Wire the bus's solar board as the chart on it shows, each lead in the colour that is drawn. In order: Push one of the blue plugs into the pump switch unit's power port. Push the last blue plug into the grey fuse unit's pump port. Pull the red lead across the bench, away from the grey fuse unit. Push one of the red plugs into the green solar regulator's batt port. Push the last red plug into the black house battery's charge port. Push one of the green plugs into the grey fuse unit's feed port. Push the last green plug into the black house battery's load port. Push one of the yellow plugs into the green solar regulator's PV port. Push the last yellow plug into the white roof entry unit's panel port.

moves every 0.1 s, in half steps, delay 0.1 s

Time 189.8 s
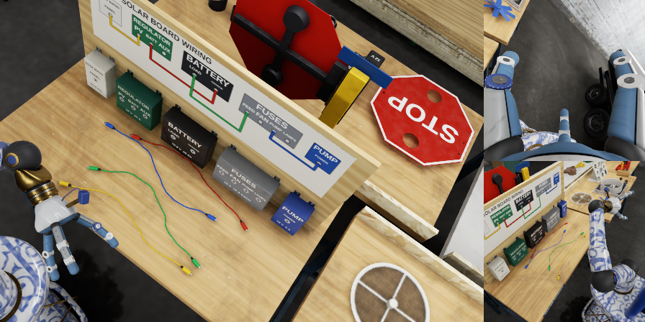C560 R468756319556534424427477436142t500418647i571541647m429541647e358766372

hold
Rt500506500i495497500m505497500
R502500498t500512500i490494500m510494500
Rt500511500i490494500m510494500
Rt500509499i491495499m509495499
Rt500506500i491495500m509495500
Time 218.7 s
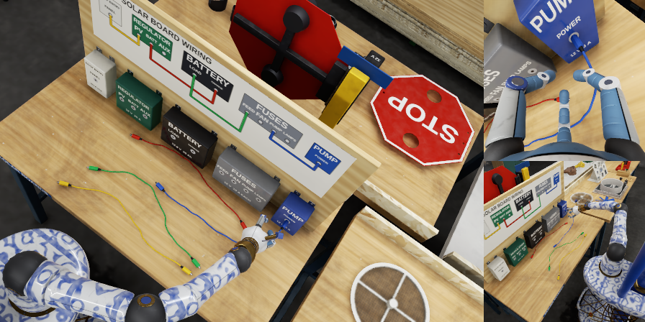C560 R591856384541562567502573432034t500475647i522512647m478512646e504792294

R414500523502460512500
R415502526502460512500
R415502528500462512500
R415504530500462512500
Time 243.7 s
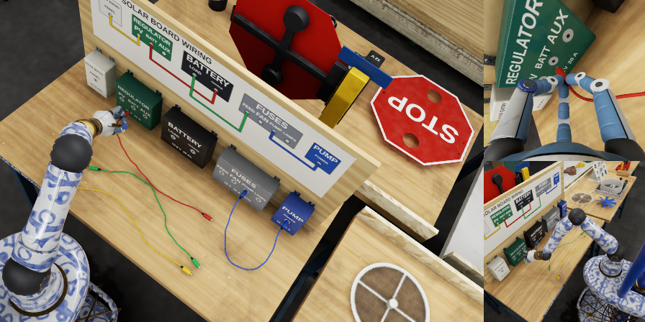C560 R467860478545558568469582451005t500490645i510505646m491504646e452760385

R514504516500498500500
R514504516
R512500512
R510500511
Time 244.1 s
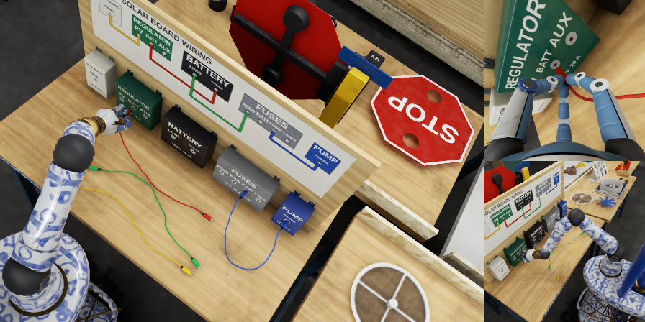C560 R470860481544558569469582451005t500490645i510505646m491504646e453762386

R508500511
hold
Ri494496497
R505500503
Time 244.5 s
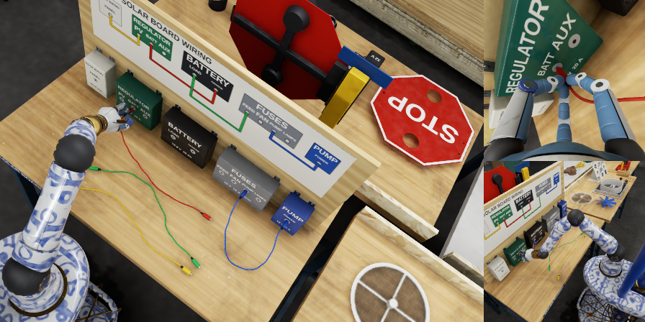C560 R470860483544558569469581451005t500491644i510506645m491504646e453763387

hold
hold
R507500505
R511500508
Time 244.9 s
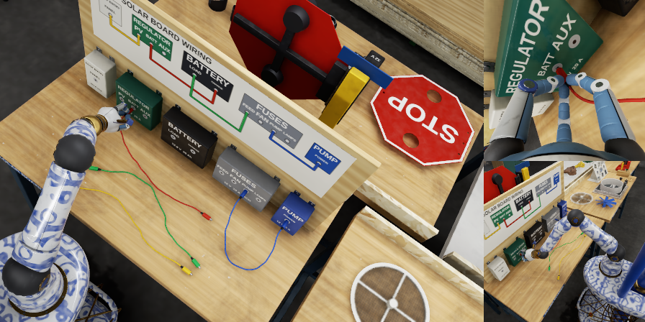C560 R471860483544558569469581451005t500491644i510506645m491505646e453763387

R516498514
R519498519
R522496523
R524498525502500500500
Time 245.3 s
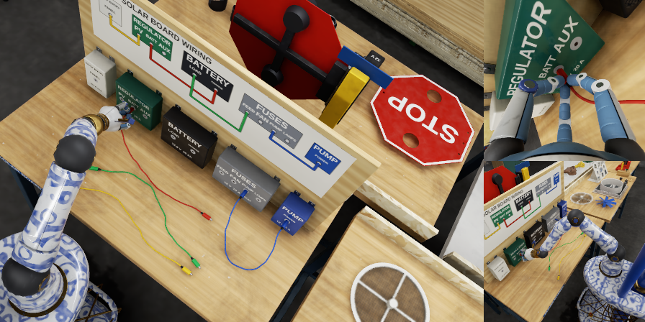C560 R472860484544558568469581450006t500492644i510509646m491508645e454763387

R521502521m506494497
Ri495493498
hold
hold
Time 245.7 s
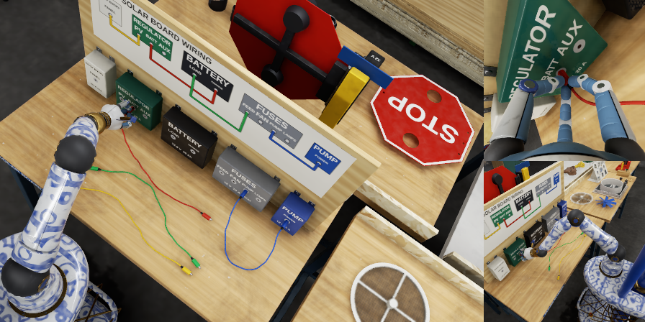C560 R472859485543559569469581450008t500492644i509511645m489509646e454764387

hold
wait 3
R511502506
R504504499
R499506494
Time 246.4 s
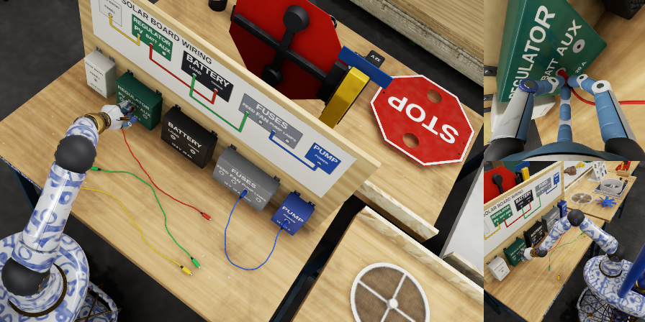C560 R472860484543559569469581450006t500492644i508508645m489507646e454763387

R495504491
hold
Ri496498498m508499497
R499500496i496499498
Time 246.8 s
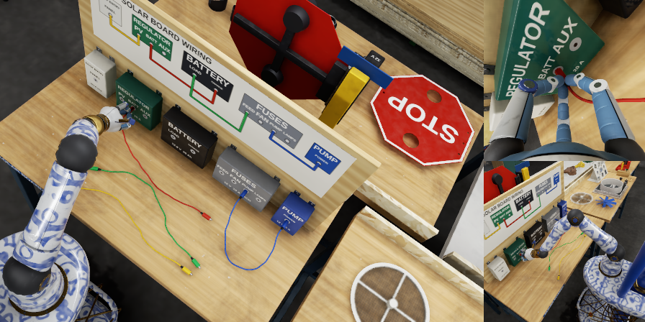C560 R472860484544558569469582451004t500491644i509505645m489504646e454763387

Rm507500497
Rt500501500i497499499m505500498
Ri499500500m502500500
Rt500499500i501500500m499500500
Ri501501500m499501500
Rt500498499i502501499m499501499
Rt500497500i503502500m498502500
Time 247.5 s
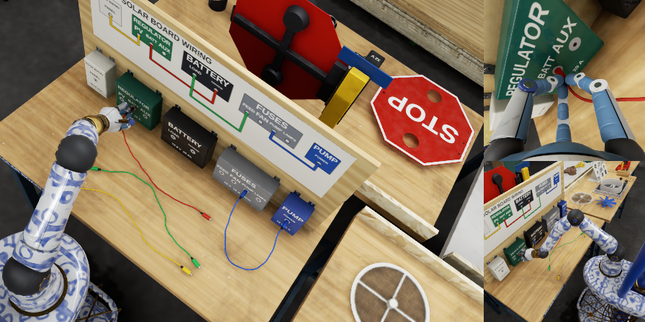C560 R472860483544558569469582451007t500490645i510505646m487504647e454763387

Rt500494500i506503500m495504500
Rt500488501i510506501m491507500
Rt500489502
Ri507504501m495505500
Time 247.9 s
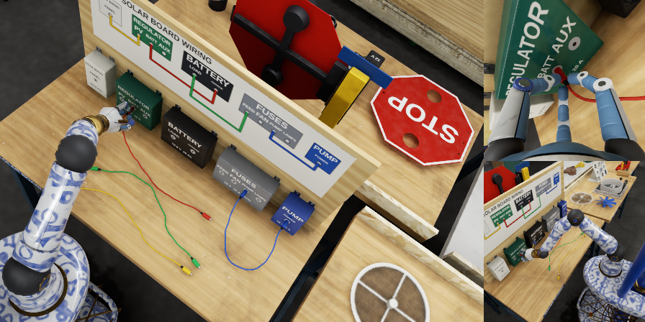C560 R472860483544558569469582451023t500481645i517509646m482509646e454763387

hold
Rt500498500
R499498494t500499500
R498490472
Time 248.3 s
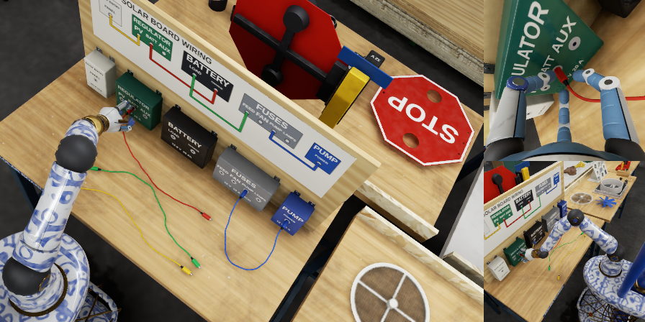C560 R472860483544558569469582451033t500476646i521512646m478512646e454763386

R501482449500504500500
R513478435498516500500
R526484431496528503500
R537490434498536502500
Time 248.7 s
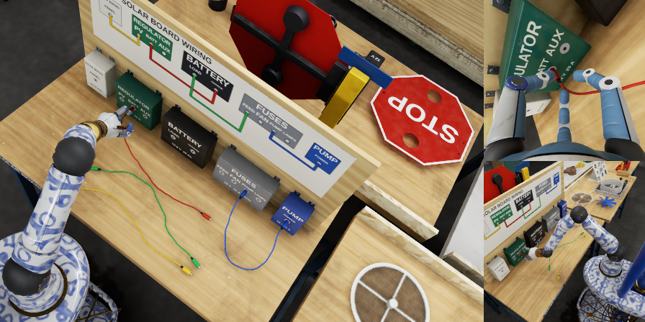C560 R473857472548558565465581453033t500475646i521512646m478512646e453756380

R541492435498538502500
R546494439496538503500
R548496439496540503500
R550498440496540503500
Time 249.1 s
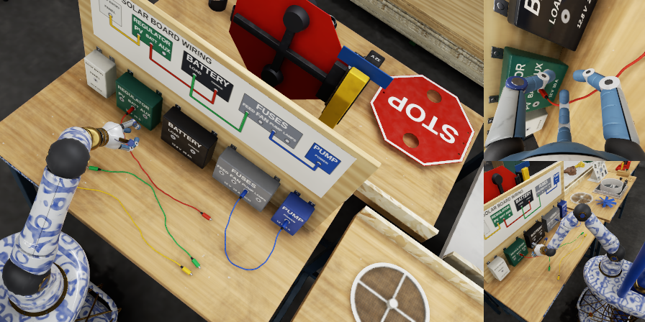C560 R483856458563560549452580463033t500475646i521512646m478512646e452753378

R552498442498538502500
R552498444498538502500
R554500444498540502500
R555502446498538502500
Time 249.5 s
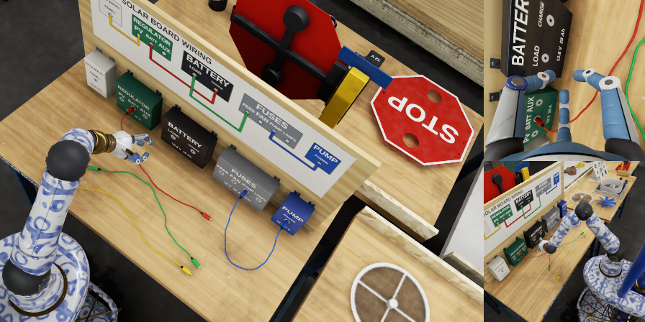C560 R494855445572562529442578477033t500475646i521512646m478512646e453752376

R555504446498538502500
R555504446498538502500
R557504445498538502500
R557506447499538504500
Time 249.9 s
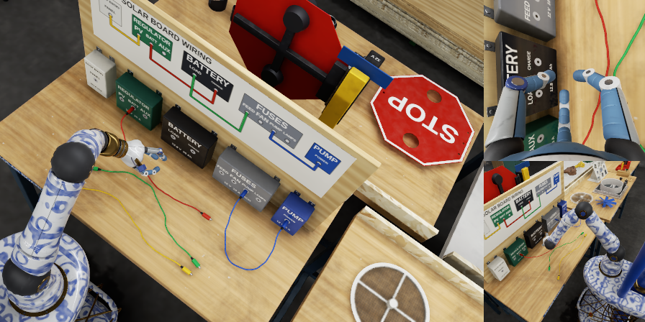C560 R506856433576564508436577493033t500475646i521512646m478512646e457754376

R557508449501536504500
R557510449500536502500
R557510447500538502500
R557514449500538502500
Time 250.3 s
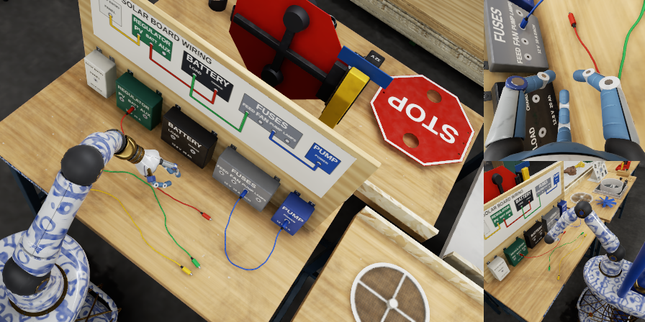C560 R519858421574566487435575511033t500475646i521512646m478512646e463757376

R559516449500536502500
R556520453501534504500
R552522456500534502500
R543526465502526502500
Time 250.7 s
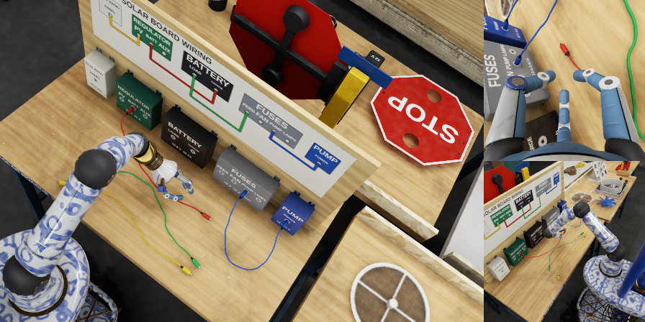C560 R531862410566568468439573529033t500475646i521512646m478512646e470763377

R531528477502516500500
R516518488500508500500
hold
hold
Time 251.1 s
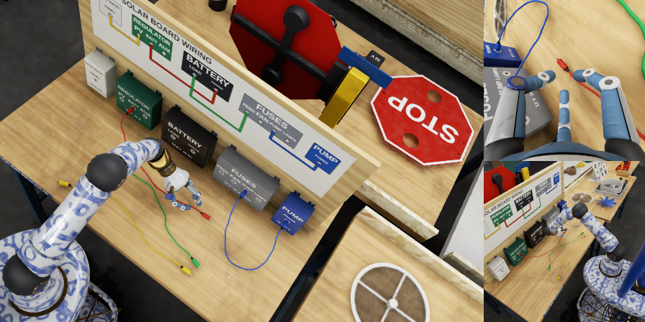C560 R536867406562568461442573536033t500475646i521512646m478512646e474767378

hold
R517510491t500504500i496498500m504498500
R532522483500502500500t500503499i496498499m504498499
R538532480500504500500t500501500i499500500m501499500
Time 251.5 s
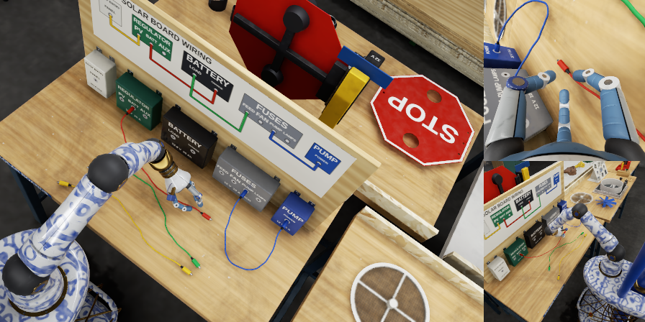C560 R540869404561568461442573536028t500478646i519511646m481511646e476768378

R532536483t500501500i499500500m501500500e526528500
R521534489502500498500t500504499i495497498m505497498e520524501
R511528494502500498500t500504500i497498500m503498500
R502522498t500504501i497498501m503498501
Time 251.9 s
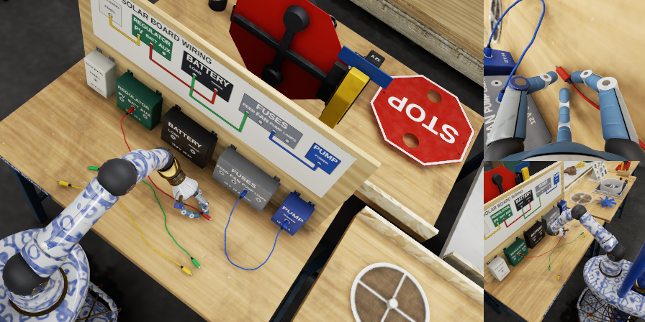C560 R545877401561568460443573538021t500481646i516509645m484509645e480774378

R500516500t500503501i498499501m502499501
R500514500t500504500i497500501m503500501
R502516498t500505500i496501501m504501501
R502514498t500505500
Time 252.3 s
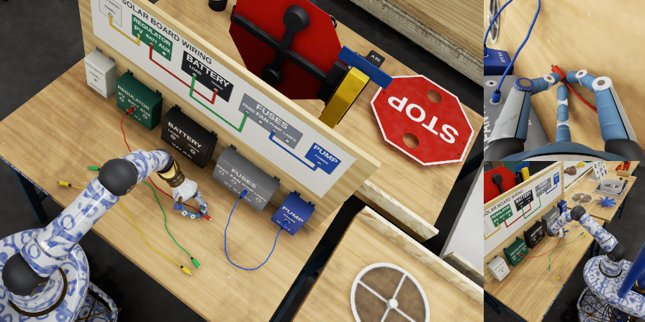C560 R544878402562568460443573538012t500484647i513502645m487503645e480775379

R502512498t500499500i496503502m503503502
Rt500500499i496503501m504503501
Rt500500499i495502501m504502501
R504502497i500506501m505503501
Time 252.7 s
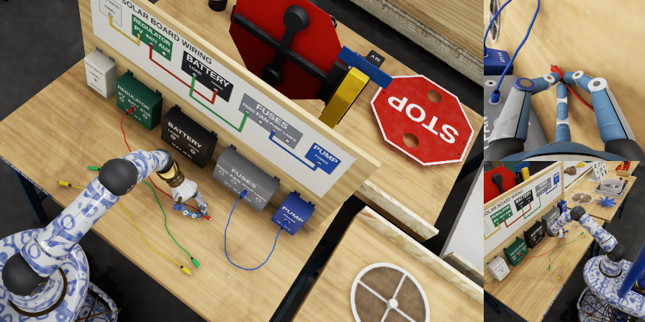C560 R544879402562568460444574538009t500483647i511500646m490501645e480775379

R502488498i499505501m501505501
R491466505t500505498i494502498m505502498
R478446513t500508497i489496495m509497495
R479458511m509496495
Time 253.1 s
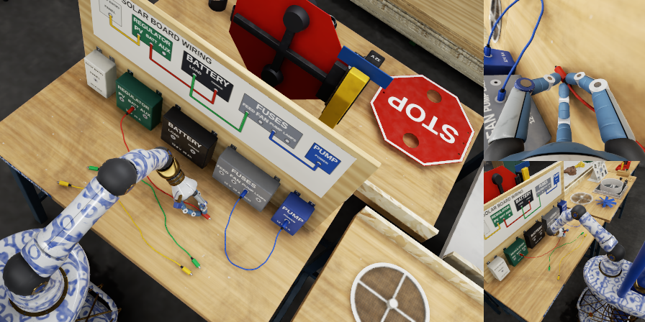C560 R542872403562568461443573538006t500488645i510504646m491504646e478771378

hold
hold
hold
R497490505498490500500
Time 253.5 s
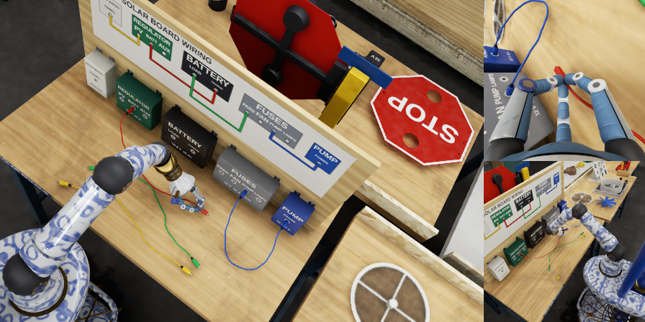C560 R541870404562568460443573538004t500490645i509503646m491503646e477769377

R493482507498478498500
R488476512499468496500
R484476514499464496500
R481480519498462498500
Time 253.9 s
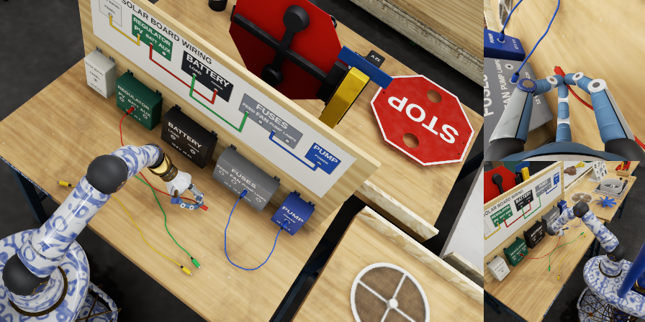C560 R539866406570566474438575524004t500490645i509503646m491503646e472763375

R479482521498462498500m509497496
R479484521499462496500
R477488522499462496500t500501500i493498497m506499497
R477490522499462496500
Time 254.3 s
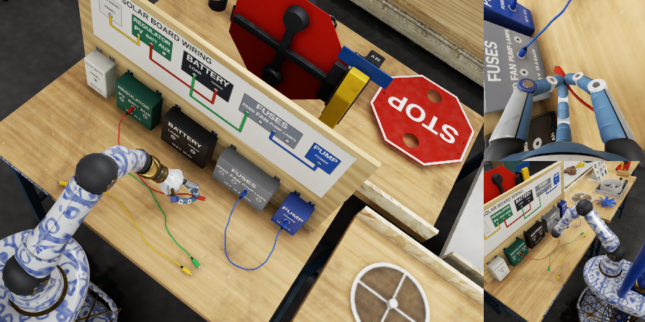C560 R535862412576564494436577505004t500489645i509503646m491502646e467756372

R479490521499462496500m507499497
R479492523500462498500
R479492525502462498500
R479492525501462496500
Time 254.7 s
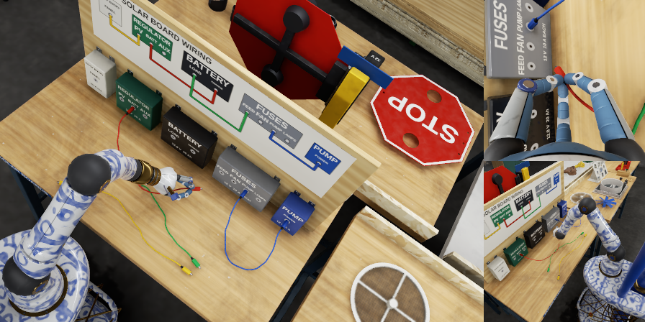C560 R530861417577562516439578487004t500489645i509503646m491503646e465752368

R479494525501460496500i492498497
R481496525502460498500
R484496527502462498500m508498497
R484498527502462498500t500502499i491497496m509498496
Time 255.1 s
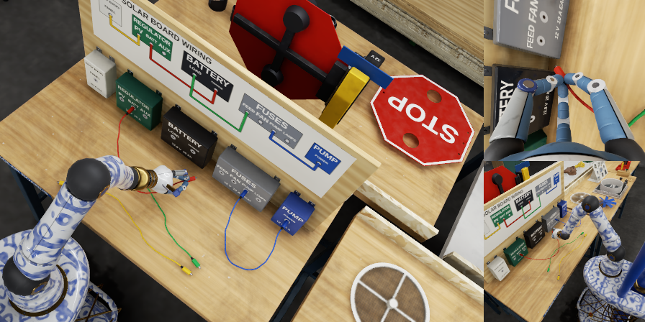C560 R526859423571560538447580471004t500489645i509503647m491503647e466750364

R486500528503460495500t500503498i490497495m510497495e536504467
R488500530504460497500t500504498i490496495e552512456
R492500529504462497500e559516449
R496500529504462497500e559522449
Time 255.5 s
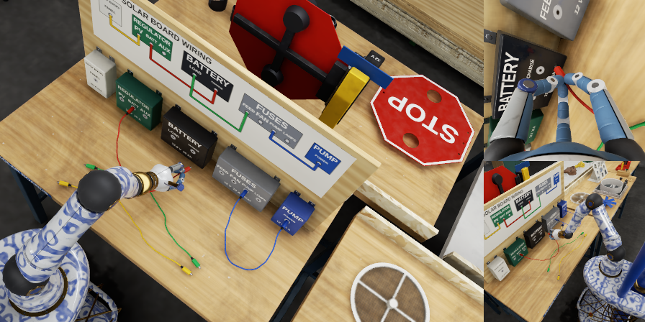C560 R523859430558558557459582459002t500491644i509502647m491502646e475752356

R500502530504466497500e556526453
R507502531504476497500e542524472
R510502529502486500500
R507502519t500501500i491498496m509498496
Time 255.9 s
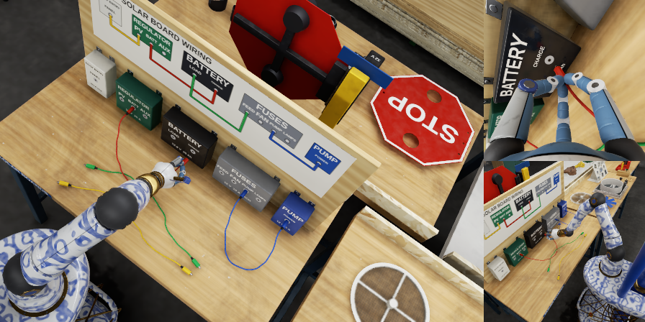C560 R523860437548556568468583454002t500491644i509502647m491502646e484757350

Rt500500501i493498497m508499497
hold
Ri492498496
Rm509498496
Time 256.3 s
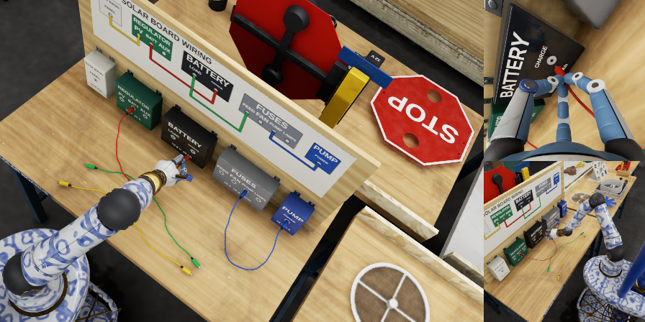C560 R523860438547556568468583454002t500491645i509503647m491502647e484757351

R502500502502498500500t500501499
R509502507505496495500
R514502514507496493500e529524490
R514502516505496495500t500501500e527524490
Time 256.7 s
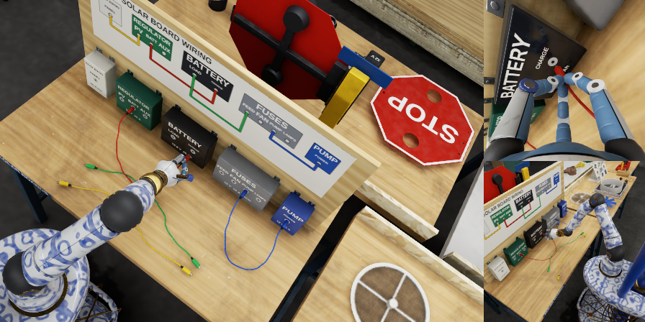C560 R525860439547553571471585456002t500491645i509503647m491502647e488760349

R512500512e517516493
R508500511e510508499
R508498511
hold
